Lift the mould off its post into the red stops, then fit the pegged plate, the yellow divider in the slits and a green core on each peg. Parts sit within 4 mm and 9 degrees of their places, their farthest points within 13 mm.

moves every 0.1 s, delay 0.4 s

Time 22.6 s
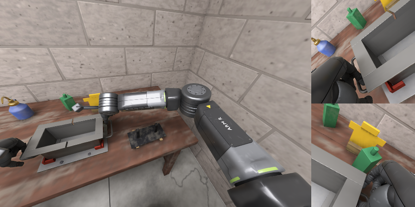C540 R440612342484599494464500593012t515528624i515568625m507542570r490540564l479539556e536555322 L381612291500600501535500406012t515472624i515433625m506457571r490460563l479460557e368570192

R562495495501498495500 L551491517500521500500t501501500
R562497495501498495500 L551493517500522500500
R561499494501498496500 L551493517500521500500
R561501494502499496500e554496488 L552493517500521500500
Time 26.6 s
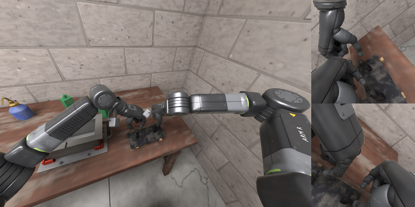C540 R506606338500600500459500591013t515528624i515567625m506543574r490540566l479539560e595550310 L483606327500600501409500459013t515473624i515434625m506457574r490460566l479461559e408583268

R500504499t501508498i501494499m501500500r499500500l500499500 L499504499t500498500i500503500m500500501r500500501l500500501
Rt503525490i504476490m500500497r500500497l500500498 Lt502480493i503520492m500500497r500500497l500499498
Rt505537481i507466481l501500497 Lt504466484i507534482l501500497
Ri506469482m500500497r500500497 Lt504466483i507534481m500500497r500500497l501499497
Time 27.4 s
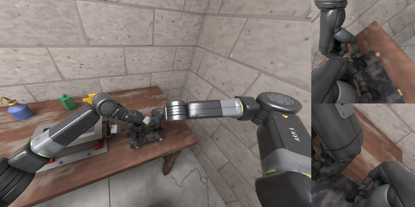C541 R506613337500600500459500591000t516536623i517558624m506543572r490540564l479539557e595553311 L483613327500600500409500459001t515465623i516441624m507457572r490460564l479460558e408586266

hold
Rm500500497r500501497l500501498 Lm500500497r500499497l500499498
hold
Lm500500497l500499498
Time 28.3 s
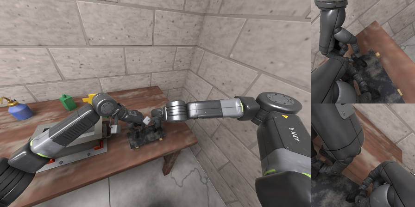C541 R506613337500600500459500591000t515536623i516558624m506544564r490541557l479541552e595553311 L483613327500600500409500459000t515464623i516442624m507456564r490459557l478459552e408586265

hold
R499494499 L499495498
R499488499 L499489498
R497479498 L497479498
R493470498 L493470498
R485463496e486481506 L485463496
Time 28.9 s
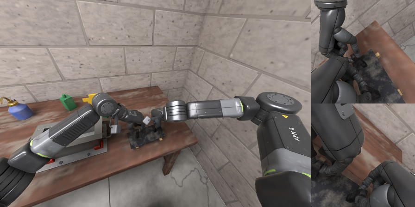C541 R506613337500600500459500591000t515536623i516559624m506545563r490542556l478542551e595553310 L483613327500600500409500459000t515464623i516442624m507456563r490457556l478459551e408586265

R474458494e475477511 L474459494500501500500
R466459492500501500500e467477514 L466459493
R464464492e463478513 L464464493500501500500
R465469492 L465469493
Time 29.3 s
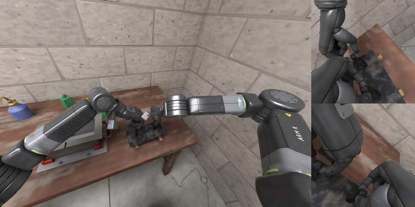C541 R504606337500600500459500591000t515536623i516559624m506545563r490542556l478542551e594551311 L481606327500600500409500459000t515464623i516441624m507456563r490457556l478459551e407583266

R467473492 L467474493500501501500
R463479491500501500500 L463479492
R455484491 L454484491500502500500
R447489489 L446489490
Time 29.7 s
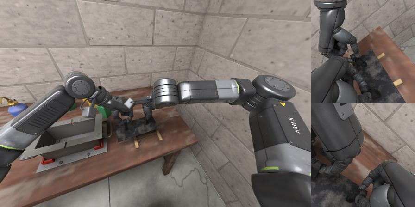C541 R492592335500600500460500592000t515536623i516559624m506545563r490542556l478542551e584542315 L469592325500600501409501459000t515464623i516441624m507456563r490457556l478459551e401577264

R442492488500501500500 L441493489
R442495487 L441495489499501500500
R443495488501501500500 L442496489e479495476
R443495488501501501500t506533483r500501500 L443495489500502501500
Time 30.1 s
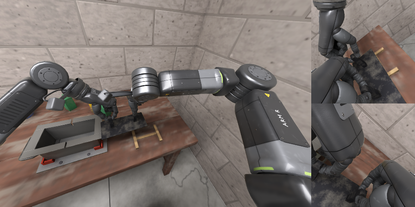C541 R477585332500600500461500592000t515536623i516559624m506545563r490542556l478542551e568536319 L453585322500600501408500461000t516464623i516441624m507456563r490457556l478459551e393573259

R443495488 L443495489
R444495488500501501500 L444495490
R444495489 L444496490500501500500
R449497490500502501500 L449497491
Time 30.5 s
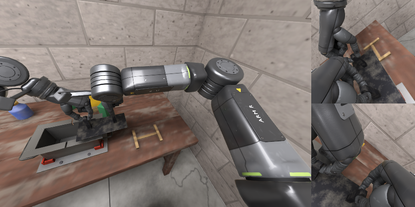C541 R455584328501600500462500592000t515536623i516559624m506545563r490542556l478542551e546534320 L431585318501600500408501462000t516464623i516441624m507456563r490457556l478459551e385573250

R458501491 L458501492500502501500
R472506494 L472505494
R486510497 L486509497
R496508499 L497509498
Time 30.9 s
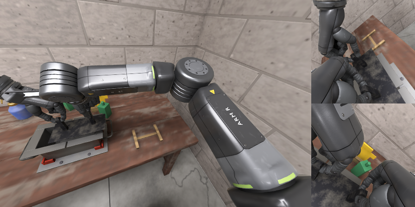C541 R433584324500600500463500593000t516536623i516559624m506545563r490543556l478542551e524534315 L409584314501600501407501463001t515464623i516442624m507456563r490457556l478459551e379571242

R501503499 L501505499
hold
R502497499501500500500
hold
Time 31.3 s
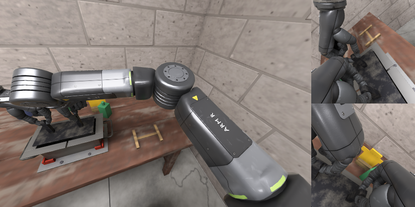C541 R423587322500600500464500593000t516536623i516559624m506545563r490543556l478542551e512537309 L399587313500600501406500465001t515464623i516442624m507456563r490457556l478459551e378571238

hold
hold
L503497500
R503497500 L504497500
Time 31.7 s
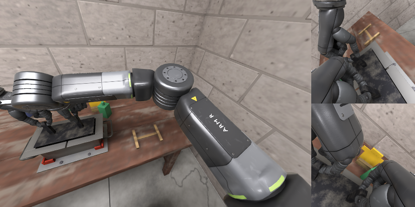C541 R422588322500600500464500593000t516536623i516559624m506545563r490543556l478542551e511537309 L398588313500600501406500465001t516464623i516442624m507456563r490457556l478459551e377572238

L504496500500500500500
R503497499 L503496499
hold
hold
R501499499 L501500499
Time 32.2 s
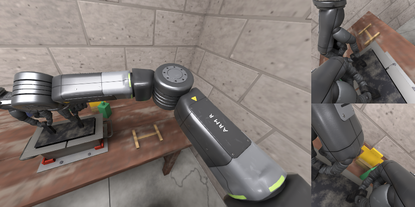C541 R423588322500600501464499593000t516536623i516559624m506545563r490543556l478542551e511537309 L399589313500600500406500465001t516464623i516442624m507456563r490457556l478459551e378572238

R500501500e496508500 L501502499
R501504500e498513502 L501504499
R501504499e497514502 L501503500
R502504499 L501503500e500500499
